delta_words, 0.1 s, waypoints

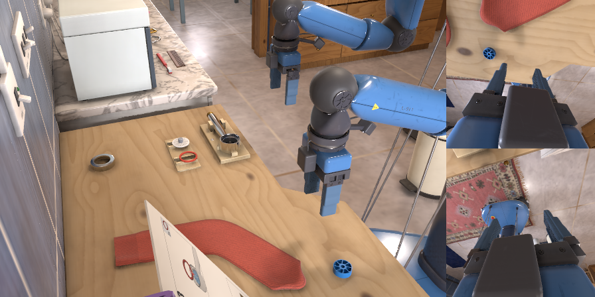R 149 524 1064, 0 100 0, -28 0 96, 94. L 169 532 630, 0 100 0, -28 0 96, 57. Base. Camera 636, -1 55 83, 100 2 0

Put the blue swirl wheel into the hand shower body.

R up 1 tipaway 0 L right 10 down 6 near 27 tipaway 0 close 7
